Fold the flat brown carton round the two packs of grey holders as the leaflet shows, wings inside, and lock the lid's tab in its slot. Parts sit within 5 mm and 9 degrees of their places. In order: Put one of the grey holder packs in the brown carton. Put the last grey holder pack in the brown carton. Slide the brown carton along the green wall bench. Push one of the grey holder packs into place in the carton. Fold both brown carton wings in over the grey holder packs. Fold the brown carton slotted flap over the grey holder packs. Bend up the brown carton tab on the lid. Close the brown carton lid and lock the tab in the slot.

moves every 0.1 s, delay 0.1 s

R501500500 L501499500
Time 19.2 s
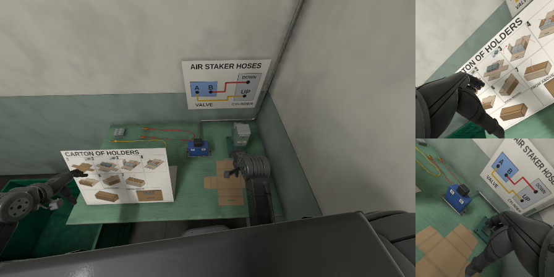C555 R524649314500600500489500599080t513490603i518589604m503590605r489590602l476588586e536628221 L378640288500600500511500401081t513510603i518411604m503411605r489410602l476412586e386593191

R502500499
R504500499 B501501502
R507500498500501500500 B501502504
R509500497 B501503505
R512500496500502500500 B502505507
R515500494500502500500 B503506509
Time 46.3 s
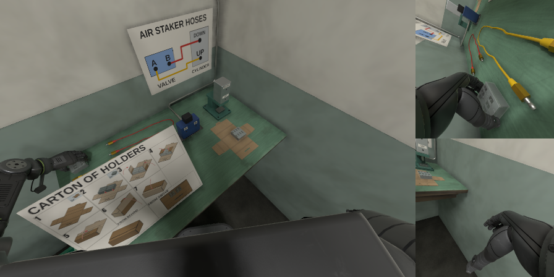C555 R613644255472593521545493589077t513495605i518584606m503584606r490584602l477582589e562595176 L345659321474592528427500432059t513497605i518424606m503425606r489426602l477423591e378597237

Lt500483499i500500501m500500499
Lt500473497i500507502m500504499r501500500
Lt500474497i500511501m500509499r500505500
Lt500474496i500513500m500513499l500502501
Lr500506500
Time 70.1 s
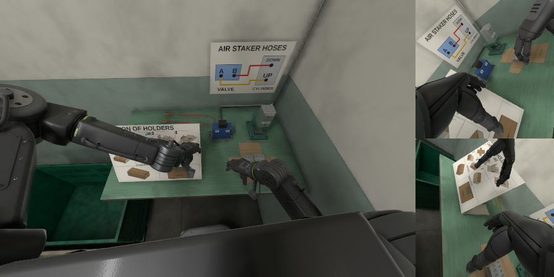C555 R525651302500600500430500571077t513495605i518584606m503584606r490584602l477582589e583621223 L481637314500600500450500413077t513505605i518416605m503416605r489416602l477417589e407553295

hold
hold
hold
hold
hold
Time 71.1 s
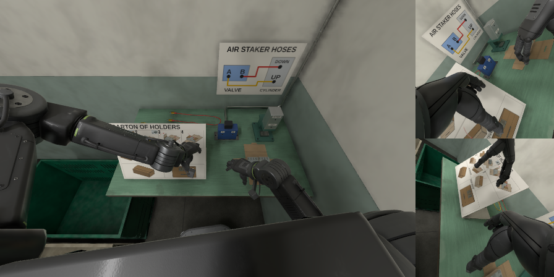C555 R525651302500600500430500571077t513495605i518584606m503584606r490584602l477582589e581621225 L481637314500600500450500413077t513505605i518416605m503416605r489416602l477417589e404553294

Rt500499499i498502499m500485497r500493500l500499500
Rt500497499i497504499m500463483r500473494l501481504
Rt500495499i496505499m501460468r501453472l505458493
Ri497503499m502472466r502461459l506454470
Rm501489478r502481466l503473460
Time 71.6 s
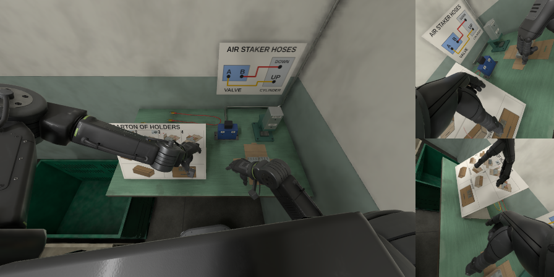C555 R525651302500600500430500572062t513491604i514588604m504542581r490543585l481548588e581621225 L481637314500600500450500413077t513505605i518416605m503416605r489416602l477417589e404553294

Rr501496484l500495472
Rm500499495
Rm500500496r500500495l500501496
Lt505496501i500497499m500499500
Lt529479500i501487495m500492499r500496499l500498499
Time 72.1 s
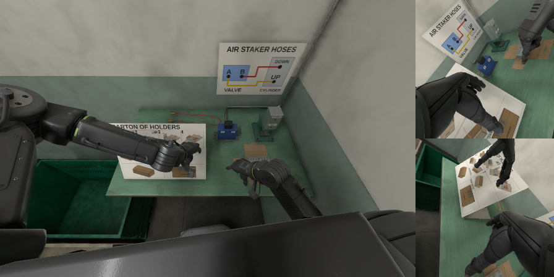C555 R525651302500600500430500571060t513490603i513589604m505536563r492533557l482533551e581621225 L480637314500600500450500413077t513505605i518416605m503416605r489416602l477417589e404553294

Lt546456488i503477489m500478496r499488496l498497498
Lt541437471i504472482m500468489r497474490l494487491
Lt510432461i504477482m500467483r497474487l491483486
Lt489450469m500483489r497481488l492482484
Li500497497m500492493l496493493
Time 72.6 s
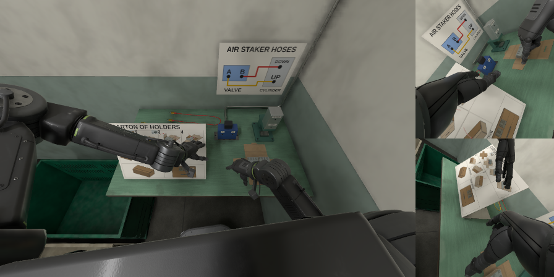C555 R525651302500600500430500571060t513490603i513589604m505536563r492533555l482533550e581621225 L480637314500600500450500413038t563430573i522382585m503378592r486388591l470404580e404553294

Li500501501r499494494l498498498
Lt494501504i501509508m500517511r500506505
Lt493509511i502517513m501566513r503548516l502523513
Lt487515514i502520514m501588481r506582493l510558506
Lt481516511m501565452r506572458l514565476
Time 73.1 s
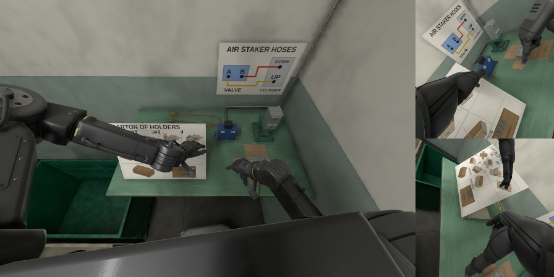C555 R525651302500600500430500571060t513490603i513589604m505536563r492533555l482533550e581621225 L480637314500600500450500413000t545420572i524394594m504422605r487415601l469414585e404553294

Li500508504m500525455r504534449l509541458
Lt493505501i500506503
Lt498502500m500499494
Rt500502501i500499500 Lt500502500l501499496
R510504508501499500500t500508500i499494501 L511506499i500501500
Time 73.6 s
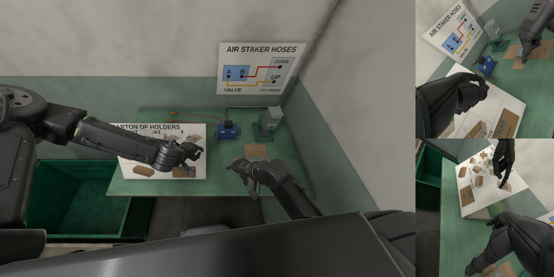C555 R525651302500600500430500571060t513490603i513589604m505536563r492533555l482533550e581621225 L480637314500600500450500413000t528433579i524407602m504466554r492468549l481469547e404553294

R526510522501498501500t500511496i500490497 L528517499501502500500t500501500
R541516534502497502500t500511494i500486490 L543527499501503499500e539529517
R550519541502497503500i500487487 L552532499501503499500e548534517
R552520543502497503500i500490490 L555534498501503499500e546543511
R552521543503497502500i500497496 L555534497502503499500e540555502
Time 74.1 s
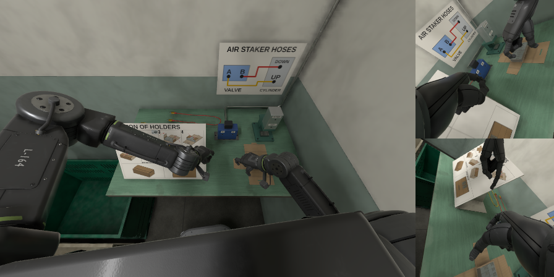C555 R537656313498600502427497569031t516510604i513569593m505536563r492533555l482533550e588618230 L494645314500600500448500415000t528434579i524408602m504466554r492468549l482468546e415561298

R551521542503497502500t499496489i500497499 L553535497502503499500e535566492
R549522542503497502500t499501488 L551537497502503498500e536563488
R549524541503497502500t500509491 L550539498502503498500
R549526542503497502500t500502500i501497499l500500499 L549540498502503498500
R549529540503497502500t500506501i501491498m501500498r500501498l500500498 L548541498502503499500e546541482
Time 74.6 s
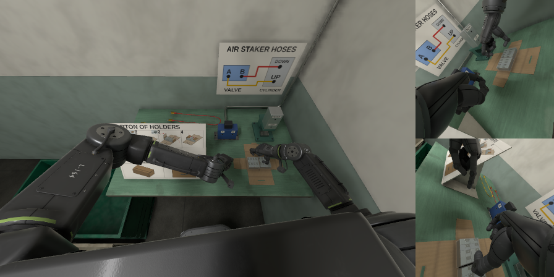C555 R558666330494600504424493565027t513511592i513565591m505536563r492533555l482533550e594614242 L516661313501600502444502417000t528434579i524408602m504466554r492468549l482468546e431584297

R547532539503497502500t500502498i500500501m501500500r500501500l501500500 L546543498502503498500e543547473
R541535534502497502500t500500496r500500501l500500501 L540544498502503498500e538549466
R533536528502498501500t500499498m500500501l500500501 L531543498502503499500e533547462
R522532520t500501499i500502500 L520537498e526537466
R512526511501499500500 L511529498e518526473
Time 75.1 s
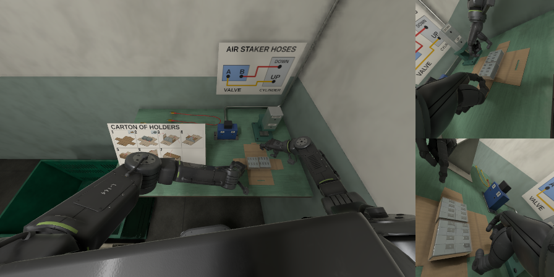C555 R576680345490599507422488562026t513512591i513564592m506536562r492534556l482533550e588614260 L533678313502600503441504420000t528434579i524408602m504466554r492468549l482468546e448602286

R504517504 L504519498
hold
hold
hold
R499500499500500499500
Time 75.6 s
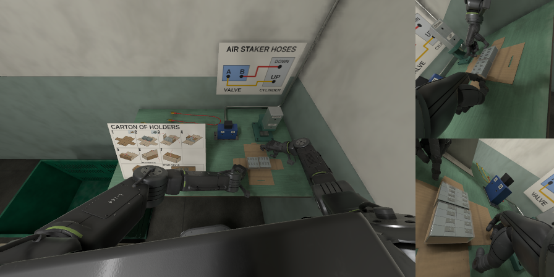C555 R579686347489599508422487561024t513514590i513565592m506536562r492534556l482533550e584613269 L535685312502600504440505420000t528434579i524408602m504466554r492468549l482468546e453609279

R499499499
L499501499
L499505499
L499509499e504507492
L499510499e505508489
L499509499e504508489
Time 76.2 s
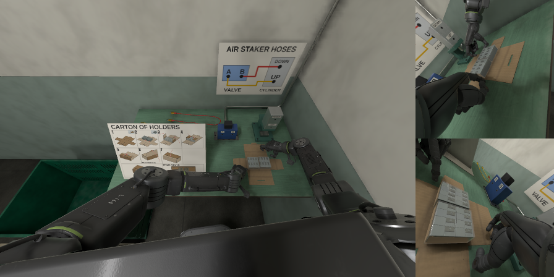C555 R579686347490599507422488561024t513514590i513565592m506536562r492534556l482533550e584613268 L535686313503600504440505420000t528434579i524408602m504466554r492468549l482468546e453610278

L499505499
hold
L499502499500500500500
hold
hold
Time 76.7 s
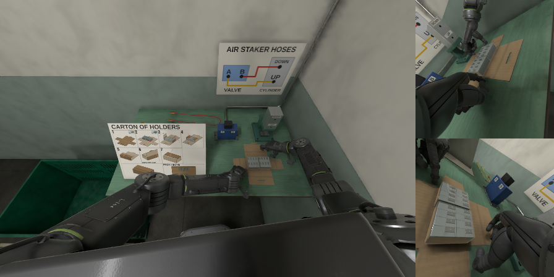C555 R579686348490599508422488561024t513514590i513565592m506536562r492534556l482533550e584613269 L535688313503600505440506420000t528434579i524407601m504466554r492468549l482468546e454612276

R498505498 L500499500i500502501
R496510497 L500498502e502501499
R494510496 L502499504e505502497
R493507495 L503500504e508502495
R493503493 L505501504e511502494
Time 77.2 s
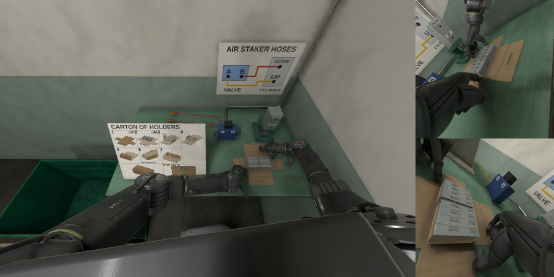C555 R578689347490599508422488561024t513514590i513565592m506536562r492534556l482533550e583613269 L536688314503600505440506420000t528434579i524409602m504466554r492468549l482468546e454612275

R492502492 L505501504e511502494
R492502492 L501501502e505503494
R491502492t503499501 L496501498i500499500e497505494
R486502490 L489502493i500497499e488509491
R480502486t506499501 L483502489e480512489
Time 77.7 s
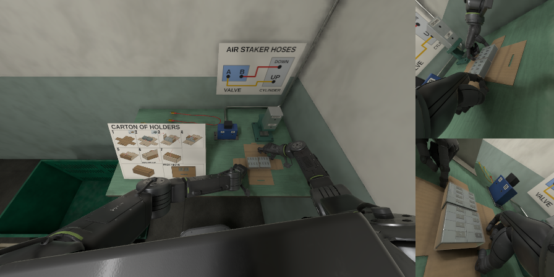C555 R575689345491599508421488561024t509514590i513565592m506536562r492534556l482533550e583615267 L536688315504600505440506420000t528434579i524409603m504466554r492468549l482468546e456614273

R474502482t507500501 L476501484e473513488
R469502478t508500501 L471501481i501498499e468511489
R466502476t509500501 L468501478i502498499e465509490
R464502475 L467501478
R463502475t509500501 L467501477
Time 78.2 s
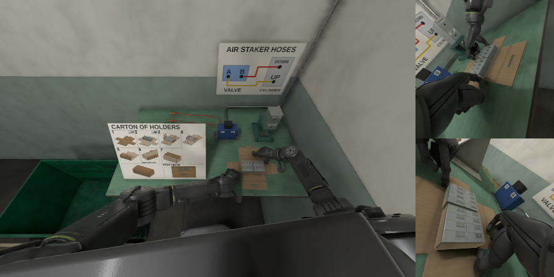C555 R565689339491599507421489561024t511513590i513565592m506536562r492534556l482533550e584618257 L526688308504600505440506420000t528434579i523409602m504466554r492468549l482468546e444619268

R464502476 L468501478i503497499
R468503477 L472501480
R472503480 L476501483
R478503484t508502500 L482501487i503495498
R484503489 L487501490
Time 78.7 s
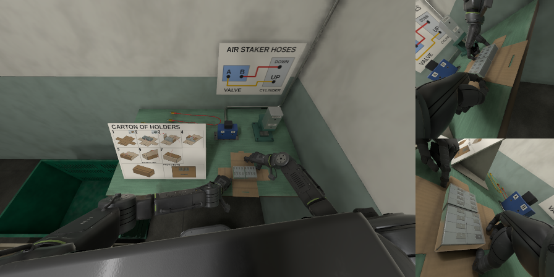C555 R554689331491599508421489560025t512513591i514565592m506536562r492534556l482533550e584620248 L514688301504600505441506420000t528434579i524410603m504466554r492468549l482468546e430621264

R491502495t508503500 L490501492i503494498
R497501499t508503500 L492499492
R502496503t508503500 L492494492e490497501
R504492505 L491489491i502496498
R504491504t504503500 Li501499499
